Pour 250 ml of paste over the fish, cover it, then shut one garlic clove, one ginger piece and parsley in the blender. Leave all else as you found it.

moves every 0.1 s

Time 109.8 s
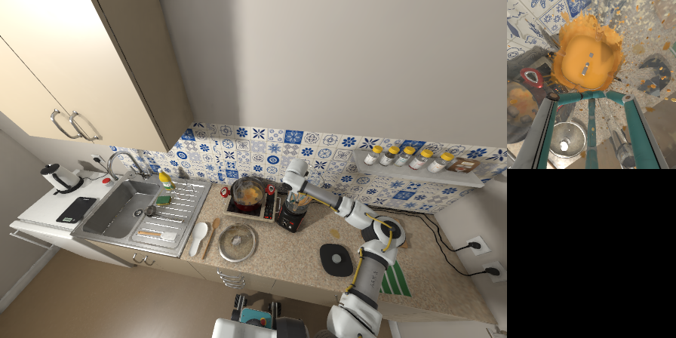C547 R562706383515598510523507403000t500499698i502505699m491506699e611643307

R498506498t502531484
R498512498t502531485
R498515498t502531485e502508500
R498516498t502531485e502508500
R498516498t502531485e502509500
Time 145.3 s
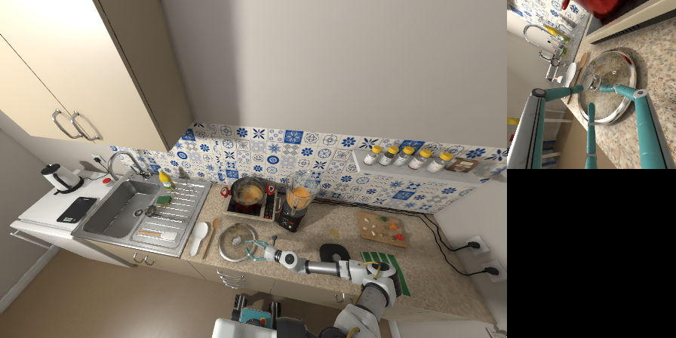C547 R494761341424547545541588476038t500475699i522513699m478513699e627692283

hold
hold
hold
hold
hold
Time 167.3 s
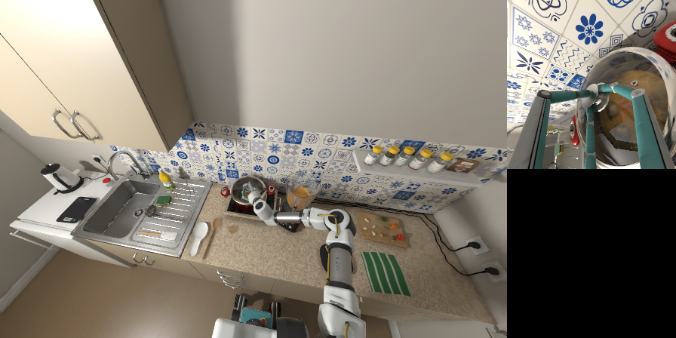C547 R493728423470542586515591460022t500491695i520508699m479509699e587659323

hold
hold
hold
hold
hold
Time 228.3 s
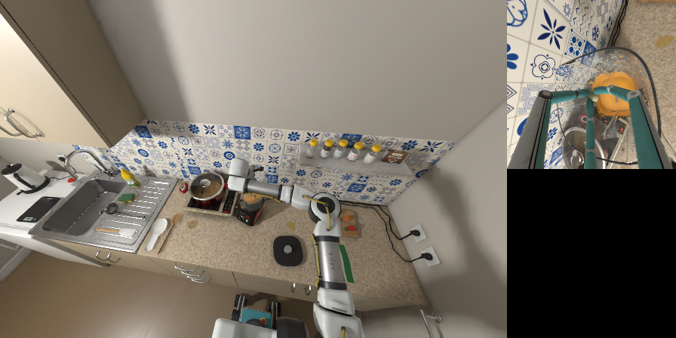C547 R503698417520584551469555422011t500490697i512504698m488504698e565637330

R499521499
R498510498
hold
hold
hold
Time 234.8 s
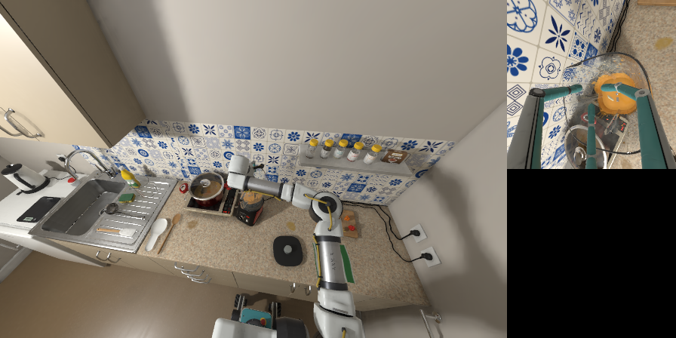C547 R503688417520584551469555422043t500472700i525514700m476514699e565633329

R536457476502505499500
R555475466503508498500
R569493459504509498500
R576505457504509498500e571498476
R577515458504507498500e573504472
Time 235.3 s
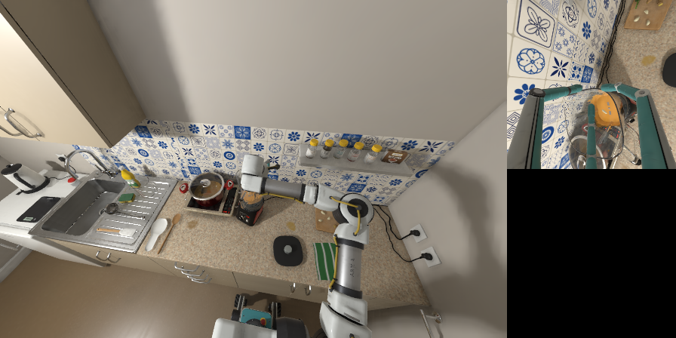C547 R525678405526581553463559428043t500472700i525514700m476514699e586626321

R577523460503506498500e572510468
R574533464503503498500
R572541468502500498500
R570548472502497498500
R569551474501496498500
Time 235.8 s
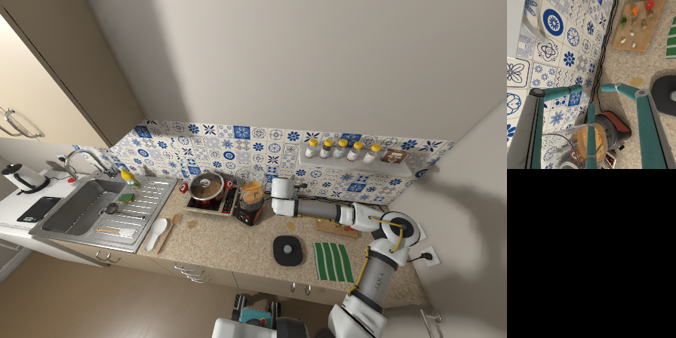C547 R553689388530577556462563433043t500472700i525514700m476514699e610631303

R569554475501495499500e562539448
R568554475501495499500
R568554475502494499500
R568555475502494499500
R568555475502494499500
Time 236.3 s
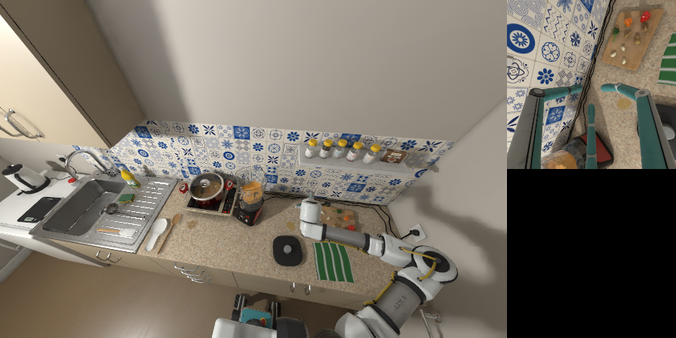C547 R580711378527576560468565431043t500472700i525514700m476514699e633648280

R569554476502494499500
R568554476502494499500
R568554476503494499500
R568554476503494499500
R569554476503494499500
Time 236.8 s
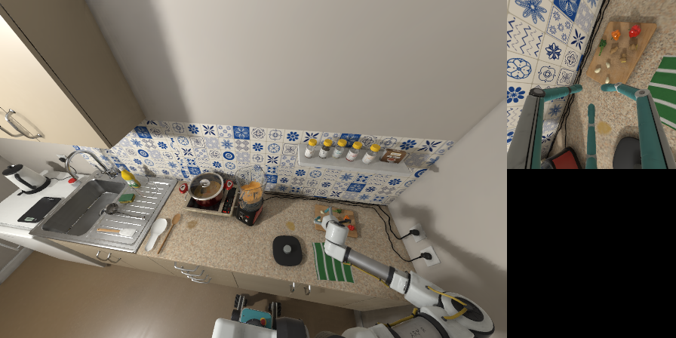C547 R608734369523574564474568431043t500472700i525514700m476514699e643661251

R569554476502494499500
R569554476502494499500
R565551477502495499500
R560547478502495499500
R547537482502496499500
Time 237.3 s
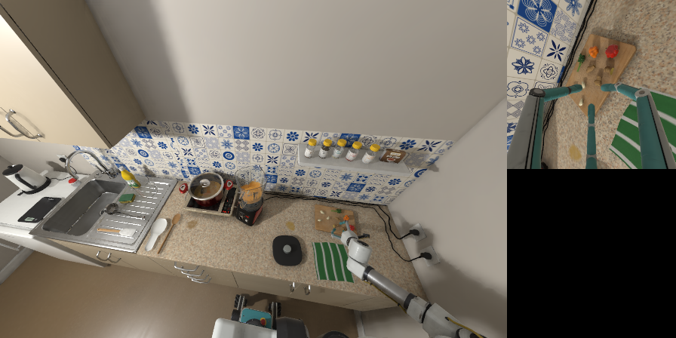C547 R635756361519572567481570431043t500472700i525514700m476514699e644665233

R534527487
R520515492501498499500
hold
hold
hold
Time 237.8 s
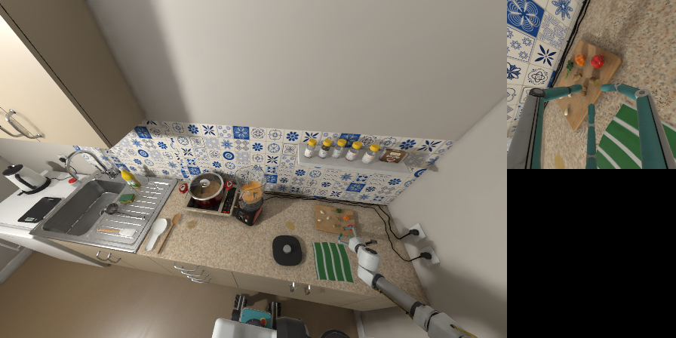C547 R644763358517571569483571431043t500472700i525514700m476514699e644666230

hold
hold
hold
R498497500
hold
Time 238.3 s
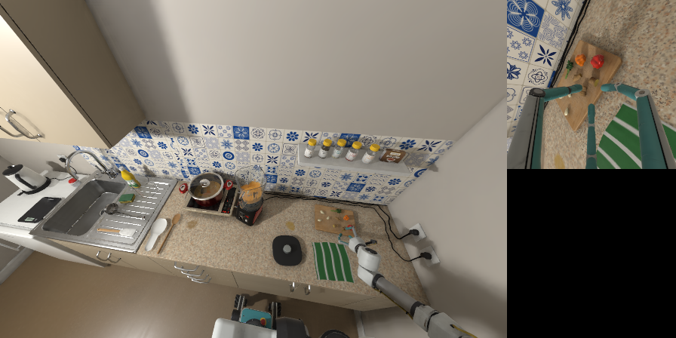C547 R644763358517571569483571431043t500472700i525514700m476514699e644666230

hold
R499498500
hold
hold
hold
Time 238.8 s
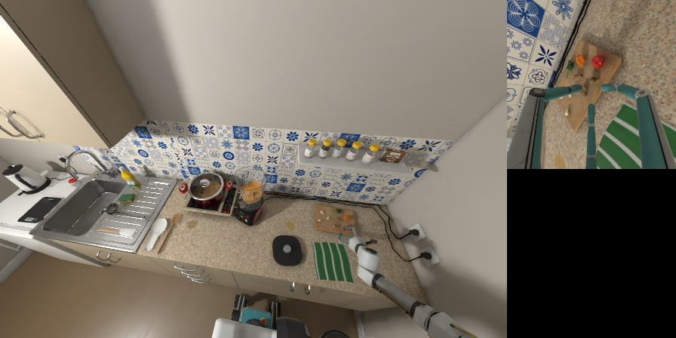C547 R644763358517571569483571431043t500472700i525514700m476514699e644666230

hold
hold
hold
hold
hold
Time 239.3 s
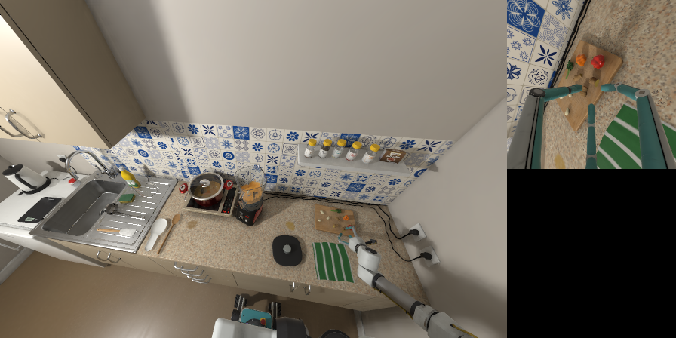C547 R644763358517571569483571431043t500472700i525514700m476514699e644666230

hold
hold
hold
hold
hold
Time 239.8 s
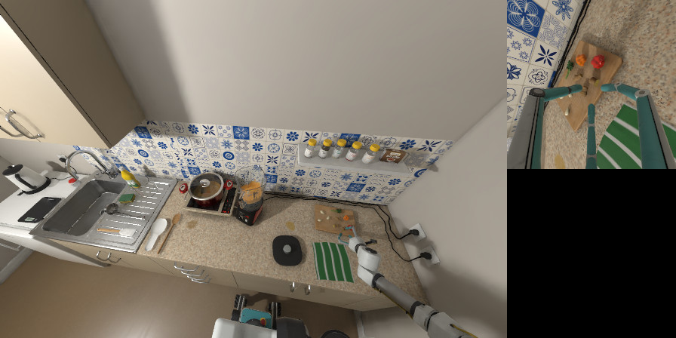C547 R644763358517571569483571431043t500472700i525514700m476514699e644666230

hold
hold
hold
hold
hold
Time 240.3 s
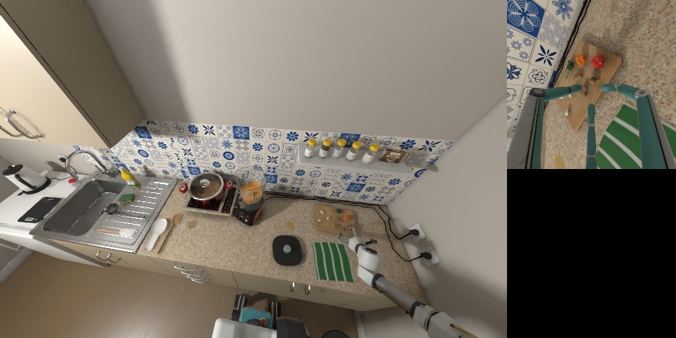C547 R644763358517571569483571431043t500472700i525514700m476514699e644666230

hold
hold
hold
hold
hold
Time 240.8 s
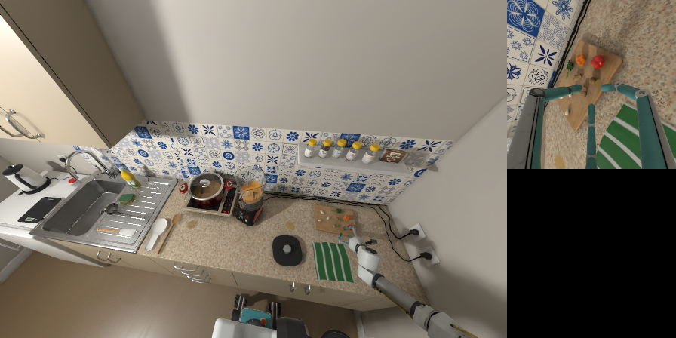C547 R644763358517571569483571431043t500472700i525514700m476514699e644666230

hold
hold
hold
hold
hold
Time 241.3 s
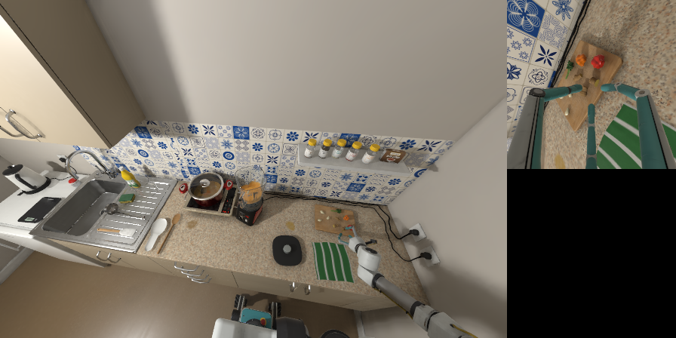C547 R644763358517571569483571431043t500472700i525514700m476514699e644666230

hold
hold
hold
hold
hold
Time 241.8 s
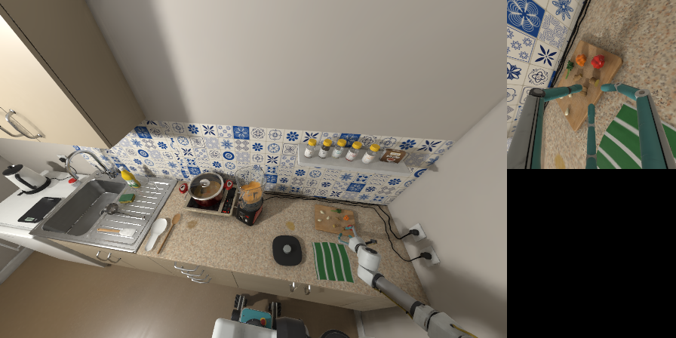C547 R644763358517571569483571431043t500472700i525514700m476514699e644666230

hold
hold
hold
hold
hold
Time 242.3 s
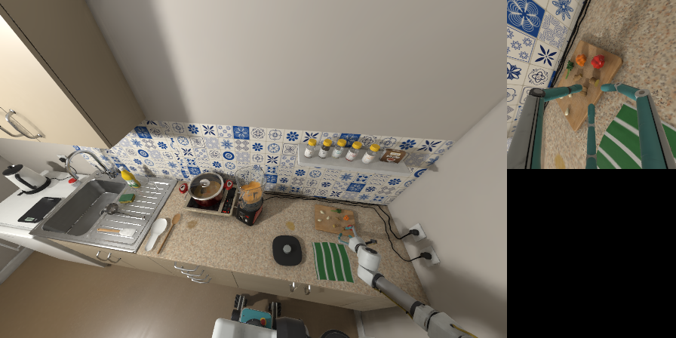C547 R644763358517571569483571431043t500472700i525514700m476514699e644666230

hold
hold
hold
hold
hold
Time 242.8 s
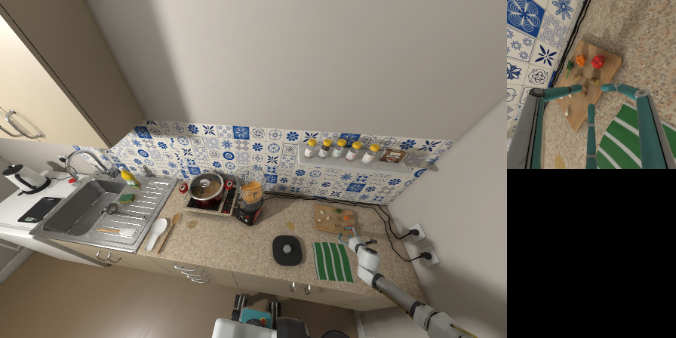C547 R644763358517571569483571431043t500472700i525514700m476514699e644666230

hold
hold
hold
hold
hold
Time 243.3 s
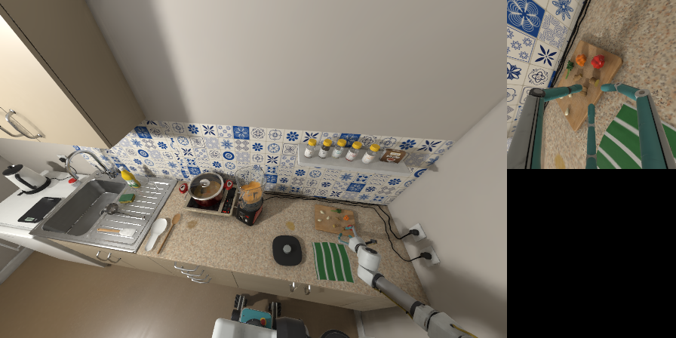C547 R644763358517571569483571431043t500472700i525514700m476514699e644666230

hold
hold
hold
hold
hold
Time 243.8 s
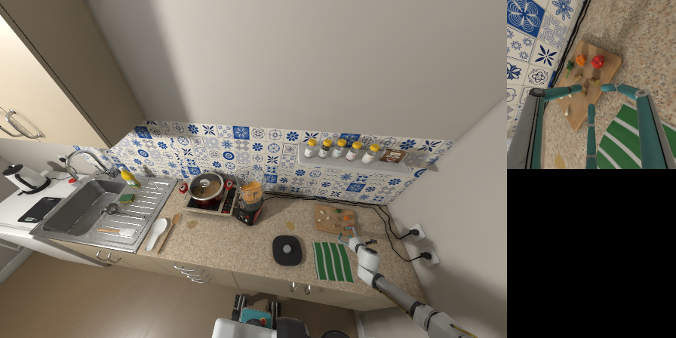C547 R644763358517571569483571431043t500472700i525514700m476514699e644666230

hold
hold
hold
hold
hold
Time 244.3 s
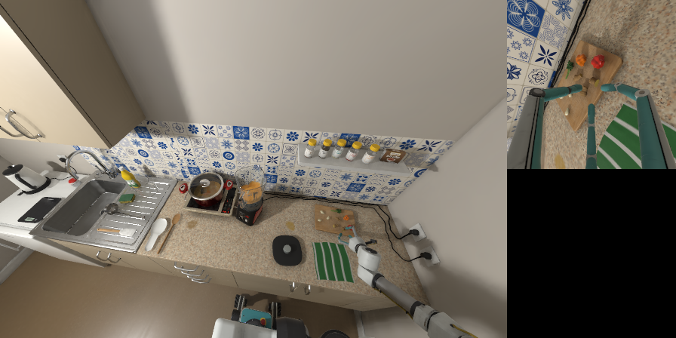C547 R644763358517571569483571431043t500472700i525514700m476514699e644666230

hold
hold
hold
hold
hold
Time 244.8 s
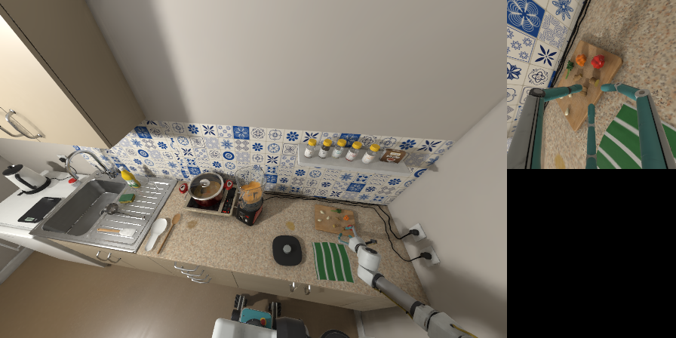C547 R644763358517571569483571431043t500472700i525514700m476514699e644666230

R501502505500499500500
R505506511500498500500
R509510519500497500500
R512513524500496500500
R511514525500496500500
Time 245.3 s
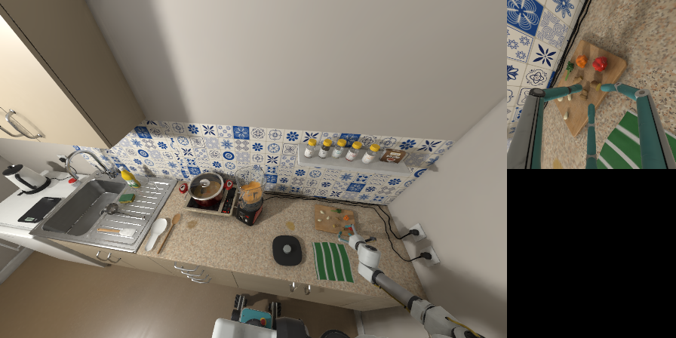C547 R647766363515571569485571431043t500472700i525514700m476514699e644667236

R511515523500496500500
R507514517
R504514511
R501513506
R500513502
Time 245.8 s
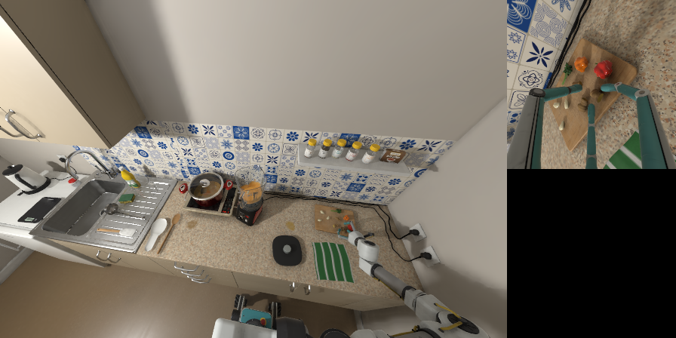C547 R650772370513571569487570430043t500472700i525514700m476514699e643670244

R499508501
hold
hold
hold
Ri500503501m500503501
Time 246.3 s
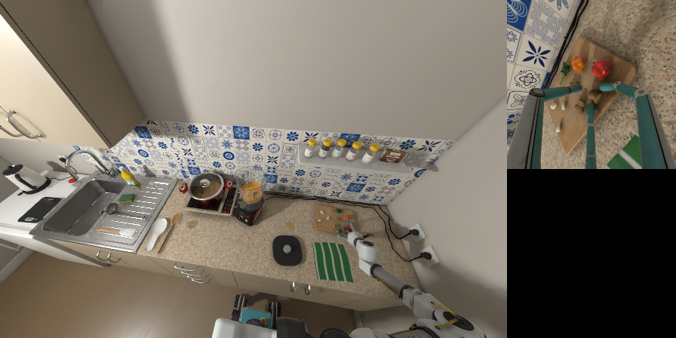C547 R650775371513571570488571430042t500472700i524512699m476512699e643672245

Ri500504501
Rm500504501
Ri500505501
Rm499505501
hold
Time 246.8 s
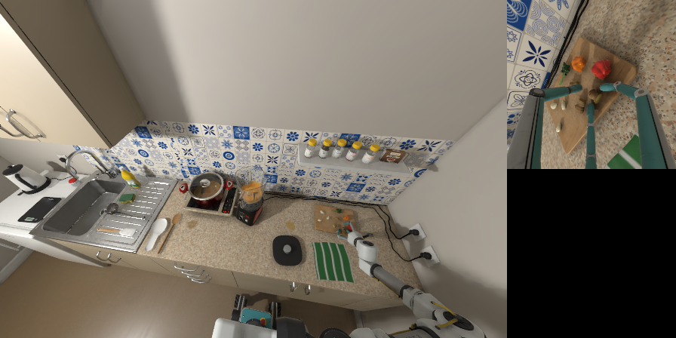C547 R650775371513571570488571430042t500472700i525512699m476512699e643672245

R499501500t500505500i495500501m504500501
R499503500t500511500i490497500m509497500
R499504500t500512500i489496500m511496500
R499504499t500503499i496499499m504500499
R499503499t500505498i491497498m508497498
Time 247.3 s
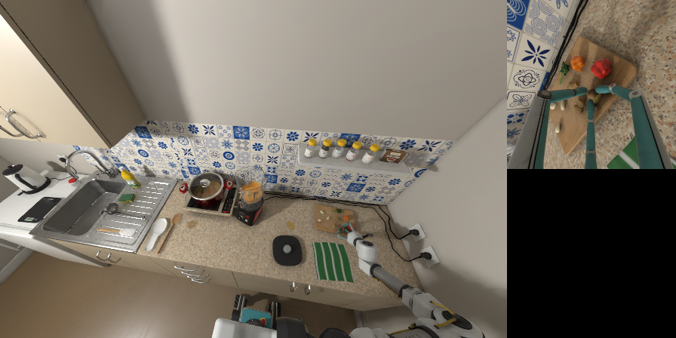C547 R650776371513571570488571430021t500484700i516507699m484507699e643672245

Rt500506498i489497497m510497497
R499499499t500507498
R498492499
R497485499
R496477498t500503499i490498497m510498497
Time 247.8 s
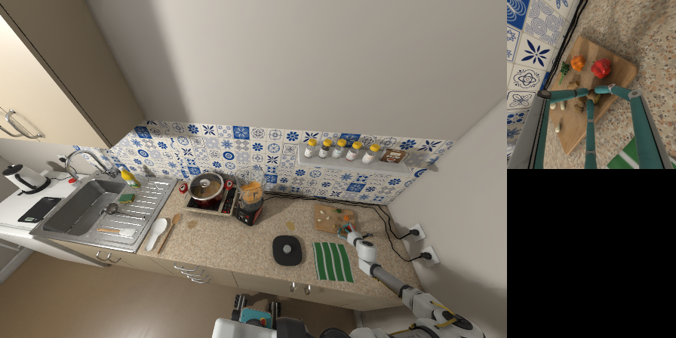C547 R650775370513571569487571430018t500487698i515506699m485506698e643672245

R496473498i490496497m510496497
R496476498
R497482499
R497489499i490497497
hold
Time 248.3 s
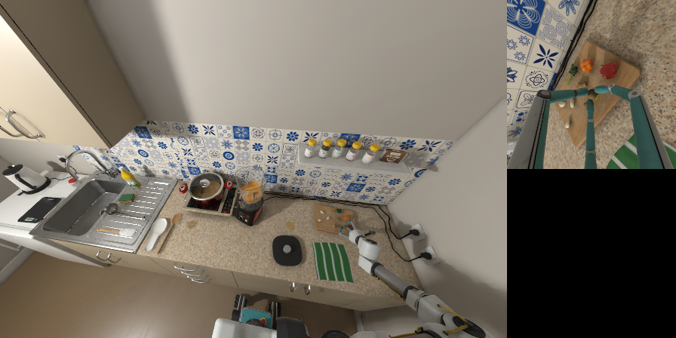C547 R649767370513571570487571430018t500487698i515505699m485506698e644668242

hold
Rm511497497
hold
hold
hold
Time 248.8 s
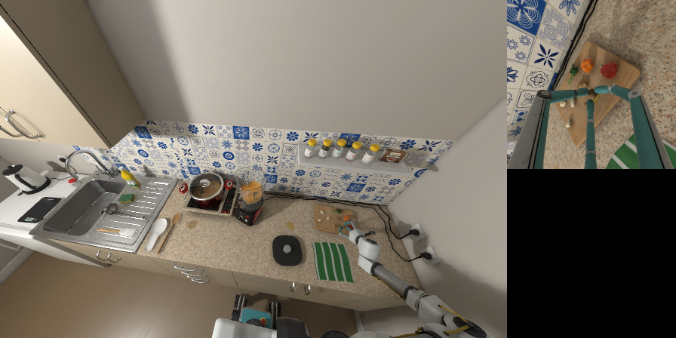C547 R649767370513571569488571430017t500487698i515505699m485506698e644668242

Rt500502500
hold
hold
Ri489498496
hold
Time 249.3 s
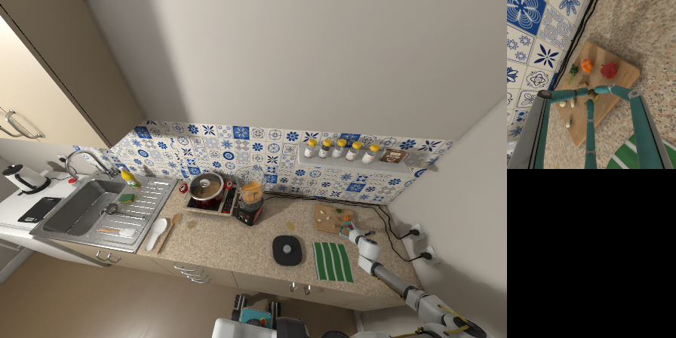C547 R649767370513571569488571430018t500486698i515505699m485506698e644668242

hold
Ri490498497
hold
hold
hold
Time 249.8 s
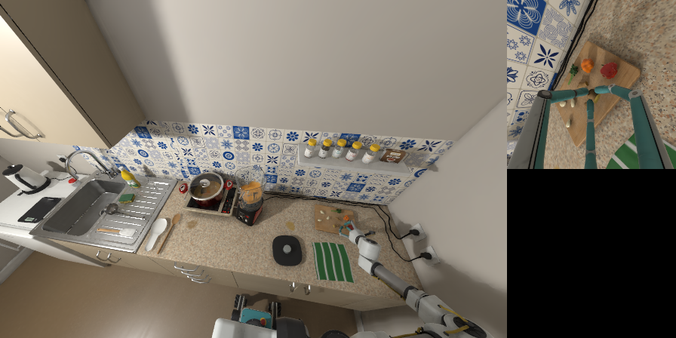C547 R649767370513571569488571430018t500486698i515505698m485506699e644668242

hold
hold
hold
hold
hold
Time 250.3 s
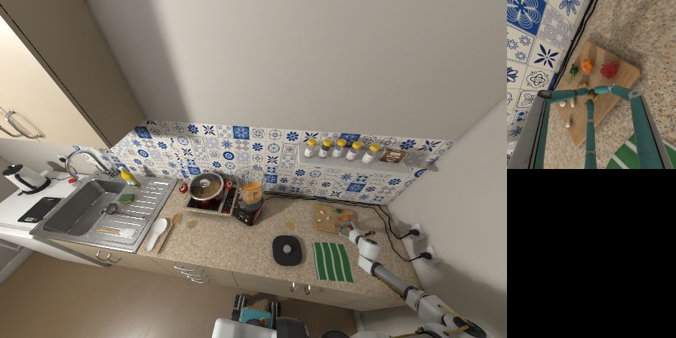C547 R649767370513571569488571430018t500486698i515505698m485506699e644668242

hold
hold
hold
Ri489499497
hold
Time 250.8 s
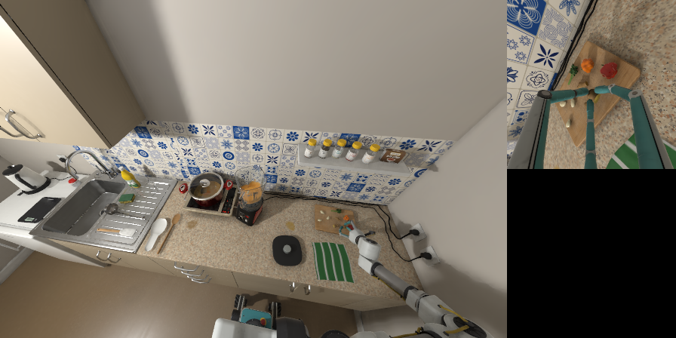C547 R649767370513571569488571430018t500486698i515506698m485506699e644668242

hold
Ri490498497
Rm512496496
hold
hold
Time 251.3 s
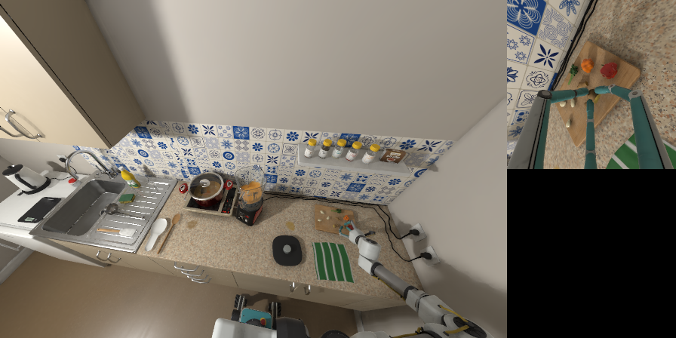C547 R649767370513571569488571430018t500487698i514506698m485506699e644668242

Rm512497496
hold
hold
hold
hold
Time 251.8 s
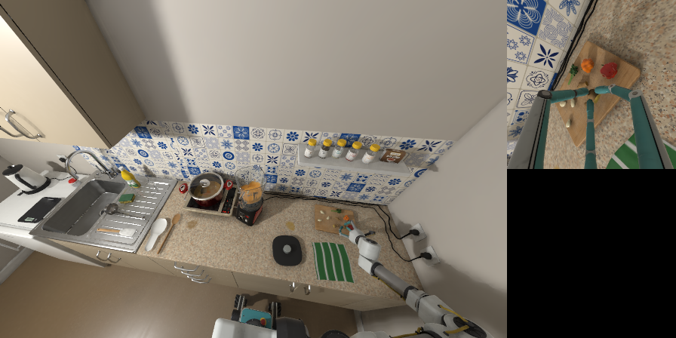C547 R649767370513571569488571430018t500487698i515506698m485506698e644668242

hold
Ri490497497
hold
hold
hold
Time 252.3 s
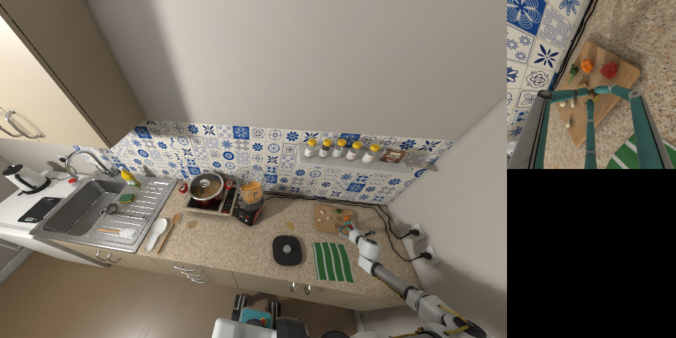C547 R649767370513571569488571430017t500486698i515506698m485506698e644668242

hold
Ri490498497
hold
hold
hold
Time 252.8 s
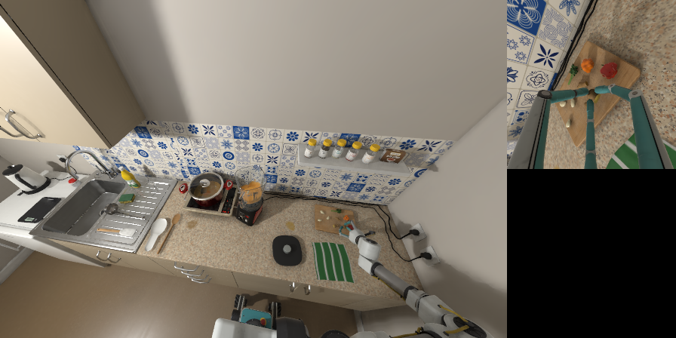C547 R649767370513571569488571430017t500486698i515506698m485506698e644668242

hold
hold
hold
hold
hold
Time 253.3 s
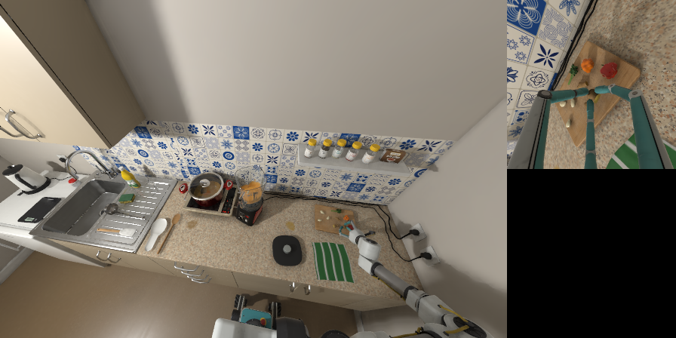C547 R649767370513571569488571430017t500486698i515506698m485506698e644668242

hold
hold
hold
hold
hold
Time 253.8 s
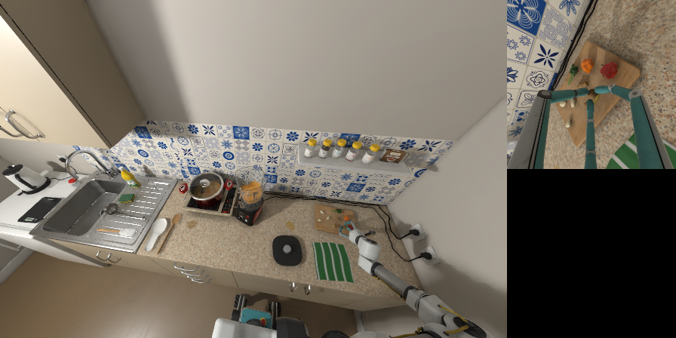C547 R649767370513571569488571430017t500486698i515506698m485506698e644668242

Rt500501499
hold
hold
Rt500502500m512498496
hold
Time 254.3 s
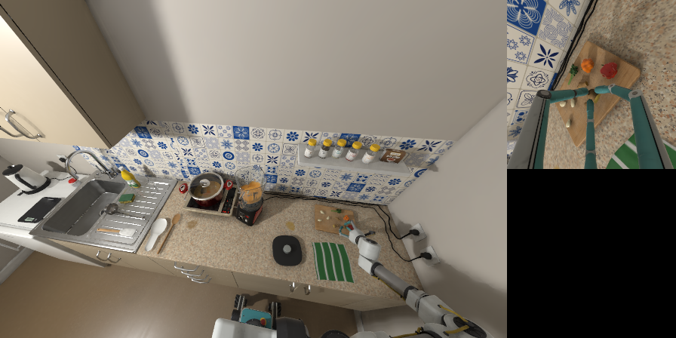C547 R649767370513571569488571430018t500486698i515506698m485506698e644668242

hold
hold
Rm512497496
hold
hold
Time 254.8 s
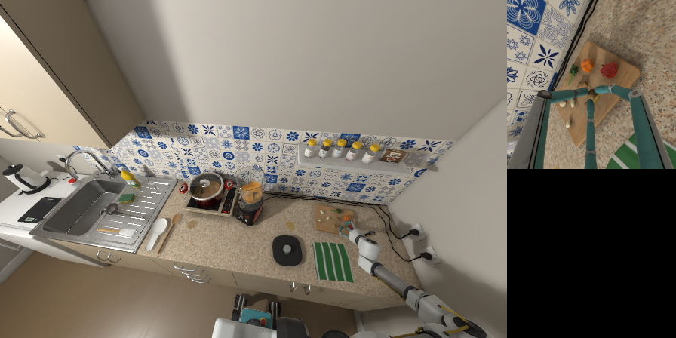C547 R649767370513571569488571430018t500486698i515506698m485506698e644668242

Ri489499497
R497497500
R490491501
R479483503500501500500
R464471506499503500500
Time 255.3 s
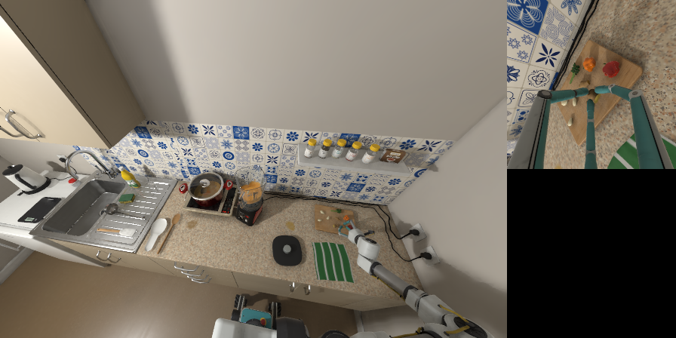C547 R646765371513571569487571430018t500486698i515506698m485506698e643667242

R451461509499505500500i489498497
R439452511498506501500
R433447512498506501500
R429444513498506501500
R428443513497507500500
